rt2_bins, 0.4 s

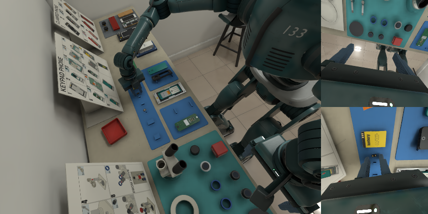R 529 -263 21, 0 0 -100, -98 -21 0, 26. L 330 298 230, 0 0 -100, 0 -100 0, 110. Base. Camera 516 289 665, -8 -54 -84, -92 37 -15

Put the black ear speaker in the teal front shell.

0 127 128 121 127 127 126 195 128 128 128 128 128 128 0 128 128 128
